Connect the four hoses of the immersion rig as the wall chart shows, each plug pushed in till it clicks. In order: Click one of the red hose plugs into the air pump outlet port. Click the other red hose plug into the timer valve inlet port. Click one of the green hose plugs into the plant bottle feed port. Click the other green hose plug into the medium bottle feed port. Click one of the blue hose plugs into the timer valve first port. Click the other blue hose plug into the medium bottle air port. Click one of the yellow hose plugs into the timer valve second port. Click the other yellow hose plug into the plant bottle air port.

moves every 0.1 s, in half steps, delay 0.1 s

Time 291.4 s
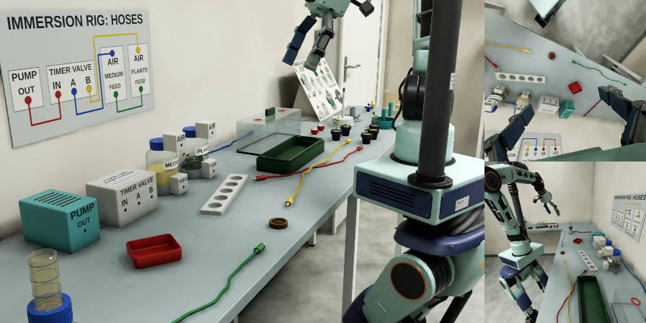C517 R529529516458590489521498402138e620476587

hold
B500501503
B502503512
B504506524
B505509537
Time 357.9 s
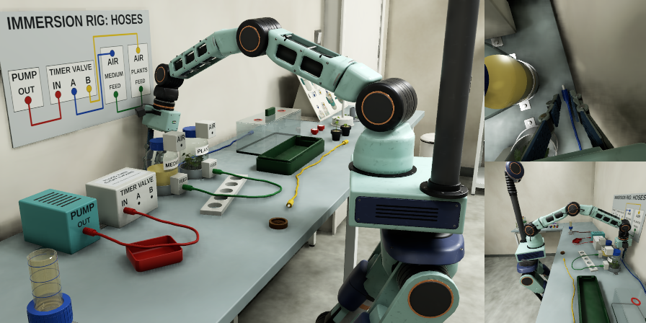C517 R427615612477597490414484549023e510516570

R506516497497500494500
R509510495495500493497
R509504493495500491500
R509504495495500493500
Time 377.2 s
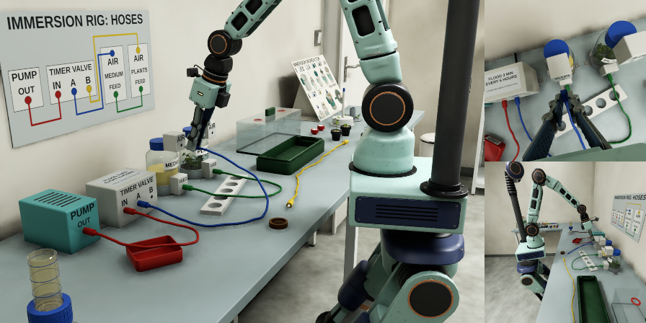C517 R466585572468593517547500588013e550465530

R491500509
R489500507
R487500508
R487498508500500502500
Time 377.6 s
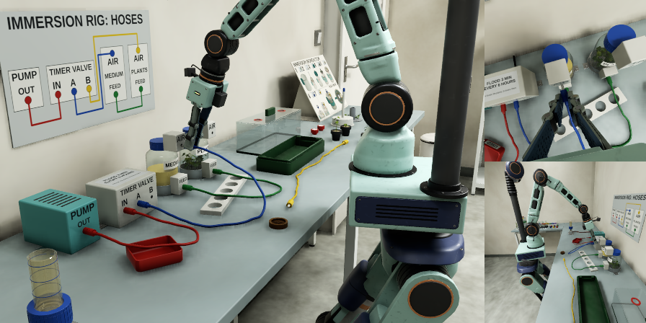C517 R464585574469593517548500588013e548465531

R485498508
hold
hold
hold
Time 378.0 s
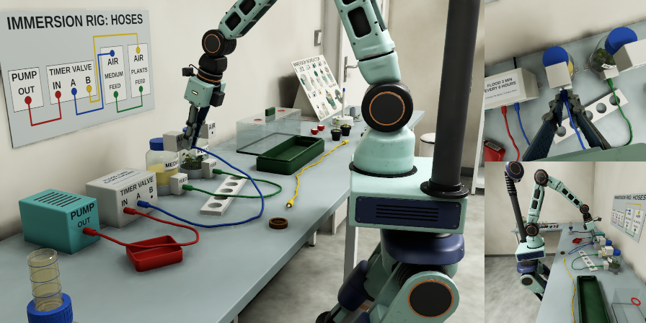C517 R463585575469593517548500588013e547466531

R481498510502500504500
R468496518503500506500
R460494521503500508500
R455494524505500509500
R460494521
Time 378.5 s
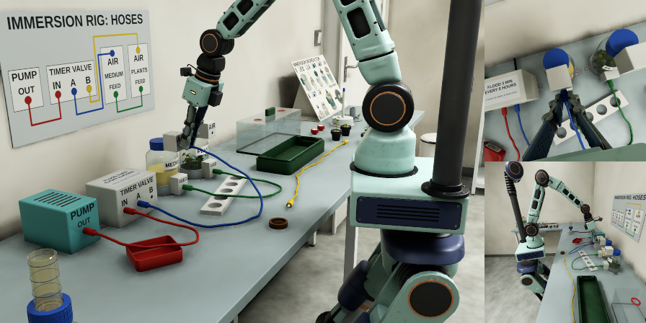C517 R461584576469594516548501588013e545467532

R462494521
R474496513505500507500
R487498508503500506500
R496500502501500504500
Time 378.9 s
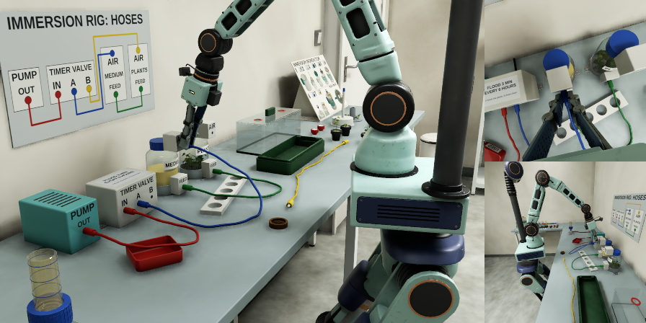C517 R461584576470594516548500588013e545467532

R504500498500500502500
R506500497
hold
hold
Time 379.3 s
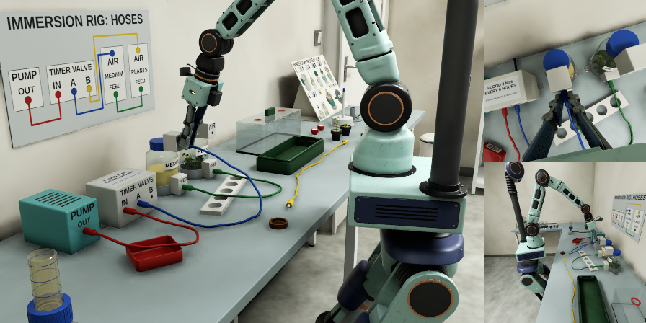C517 R461584576469594516548501588013e546466532

hold
R506500497500500498513
hold
hold
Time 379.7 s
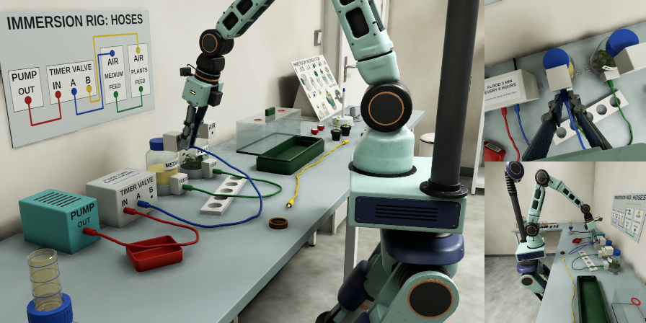C517 R461585576469594516548500588016e546466532

hold
R504490498
R509468495
R521452491500496500500
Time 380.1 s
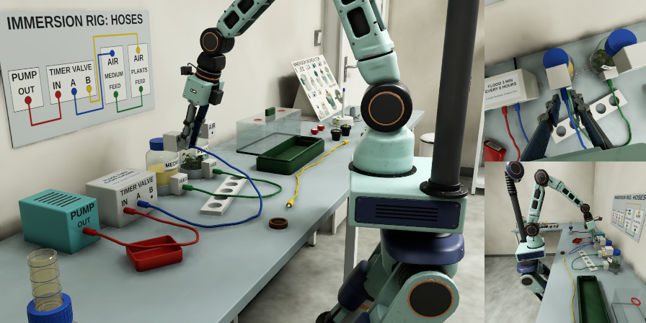C517 R462583575469594516548500588026e547466532

R537446487500488500500
R547458488500478500500
R549480490500470502500
R547498492500466502500
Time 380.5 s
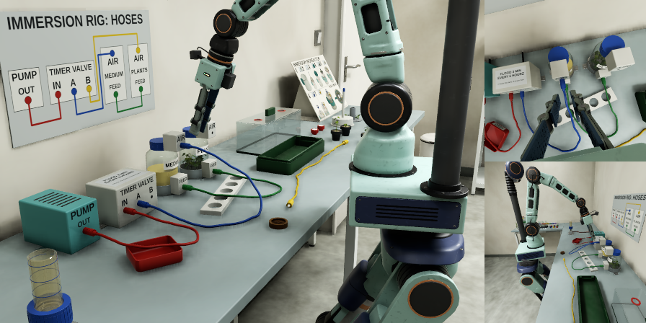C517 R469573573468594514539500592026e559462529

R548504494500464500500
R550504494500462500500
R550504494500462500500
R549506492500464500500
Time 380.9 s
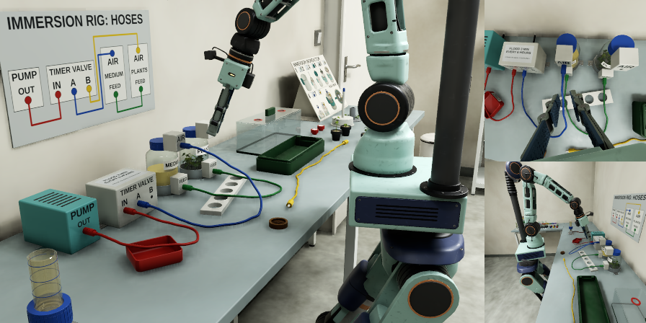C517 R481573571463593503510501599026e567461528

R547510492500464500500
R548512494502462500500
R547514492500462500500
R547516490500464500500
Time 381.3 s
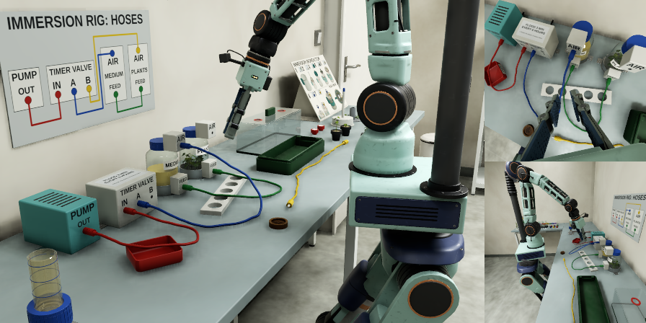C517 R492575569463593493482500598026e572460527

R545518492500464500500
R545520492500464500500
R543522490500464500500
R545524490500462500500
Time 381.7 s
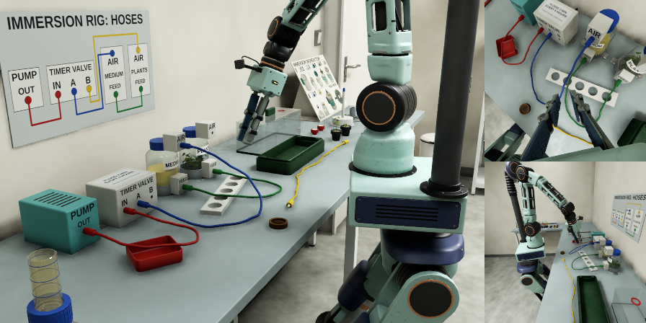C517 R502579568465592483457500590026e572460527

R545524490500462500500
R543524492500464500500
R545526492500464500500
R545530490498464498500
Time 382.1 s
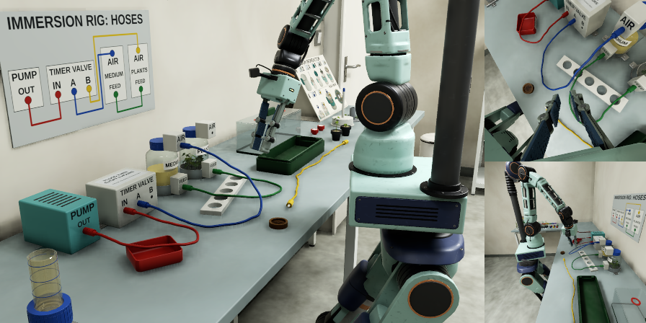C517 R511585566470592474433500575026e570461530

R545534490498464498500
R545540490500464500500
R545546488500462500500
R543552486500464500500
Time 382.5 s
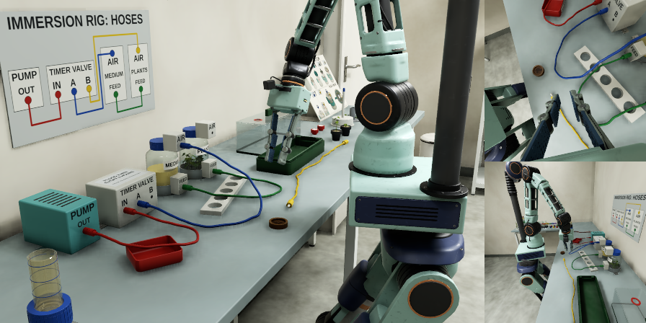C517 R521593563478592466416500554026e565462535

R539558487500466500500
R533552490500472500500
R523538493500480500500
R513520494500488500500
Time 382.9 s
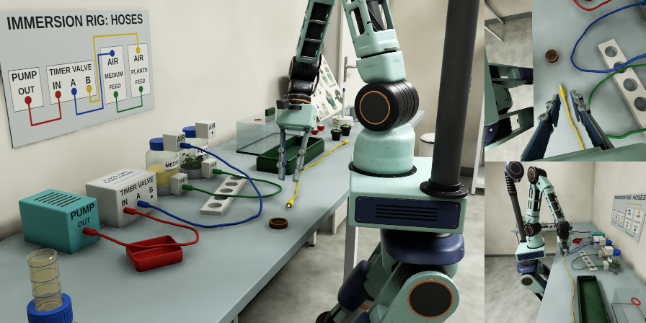C517 R529604561486591461406500533026e558465544

R504508498
R500502500
hold
hold
R498518488500504498500
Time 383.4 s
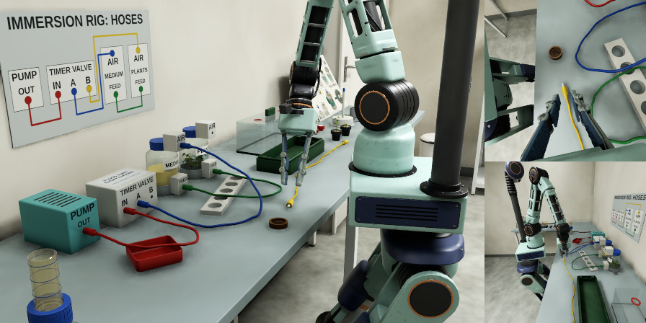C517 R530606560488591461404500529026e556466546

R497536478500506500500
R495544480500504500500
R498542488502504500500
R499536496
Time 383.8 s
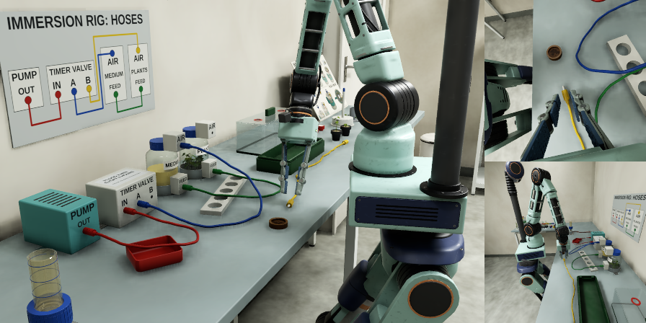C517 R530611557487591461405500532026e552468550

R500528500
R500514500
R500504500500500500500
hold
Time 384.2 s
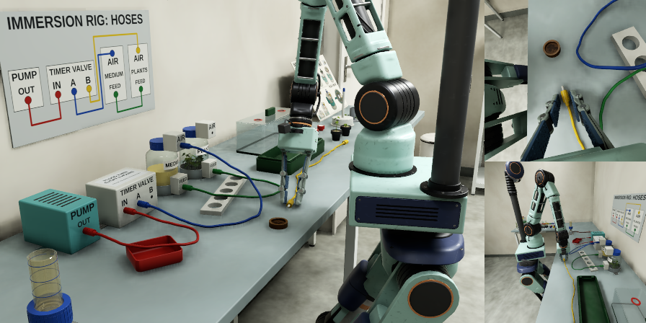C517 R530618556487591462406500533026e549471554

hold
R500506500500500500490
R500506500500500500490
R500506500500500500490
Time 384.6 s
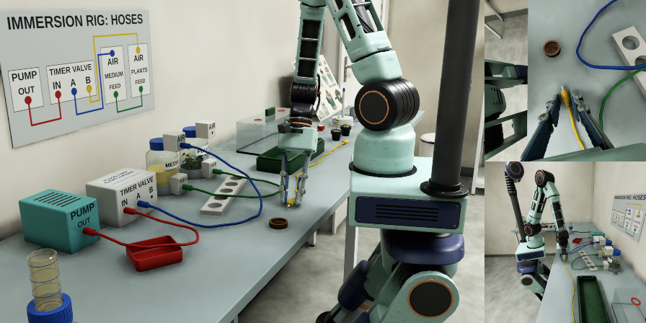C517 R530618556487591461406501533023e549471554

R498504500500500502482
hold
hold
hold
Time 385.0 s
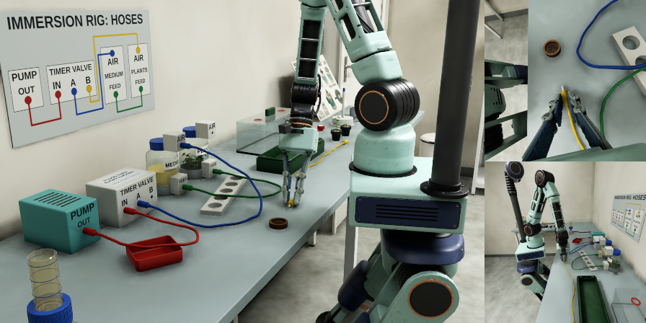C517 R530618556486591461406500533014e549471554

hold
R498490500
R496468499
R485446490
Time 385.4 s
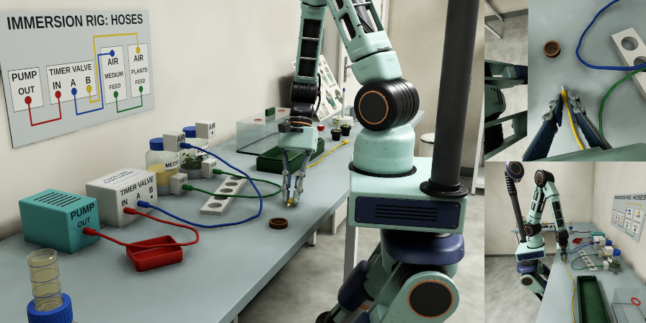C517 R530616556486591461406500533013e550471554

R462434475
R441434465500502500500
R428438459500510500500
R426448461498520500500
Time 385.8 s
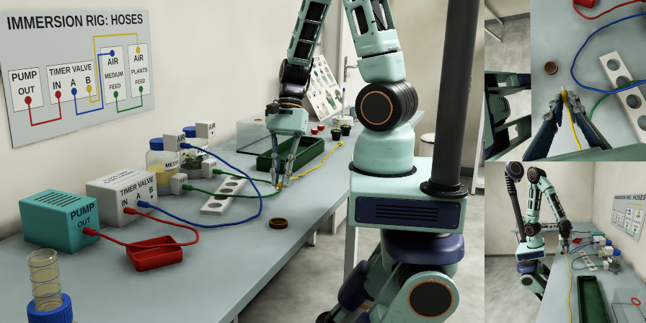C517 R520602551486592463406500535013e557464540

R427456467498530502500
R434466474498536502500
R443472481498536502500
R448476487498536502500
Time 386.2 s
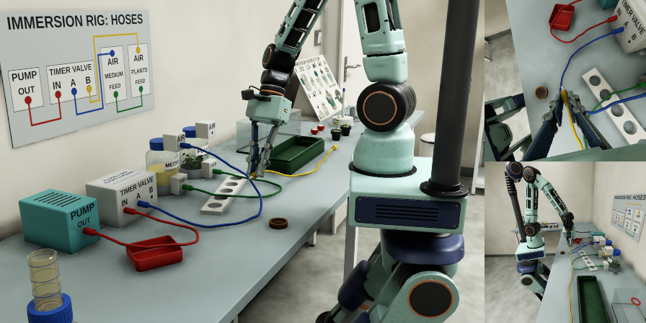C517 R505594544478592466416500555013e563462532

R450478488498538502500
R452480488500536500500
R452480488500536500500
R452480488500538502500
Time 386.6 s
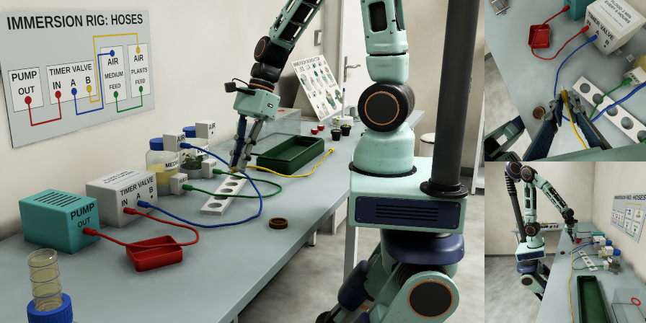C517 R494589541470592474435500576013e567461528

R454482488500538502500
R454486490500536500500
R455490492498536500500
R457496491498538502500
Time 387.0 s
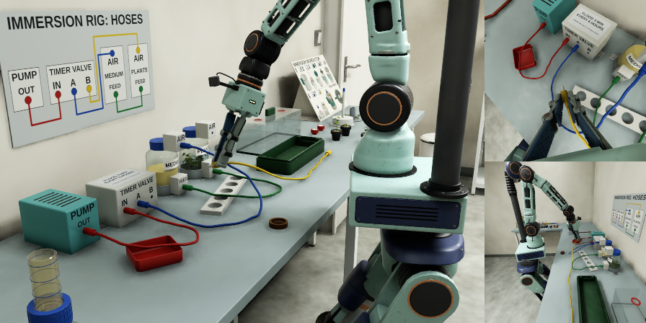C517 R484586539464592483458500591013e569460525

R457502491500538502500
R459508493500536500500
R457512495500536500500
R460516499500536502500
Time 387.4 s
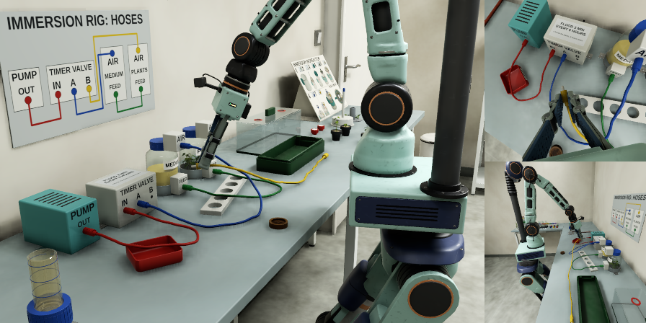C517 R476586537460592493482500598013e565461525

R464522499500538500500
R464524499498538500500
R462526499498538500500
R462526499500538502500
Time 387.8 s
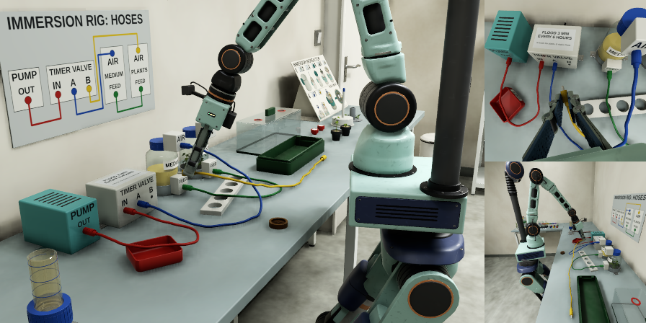C517 R467591537460592505513500599013e555463523

R464526499500538502500
R462530501500536502500
R458540505500534500500
R459546509500526500500
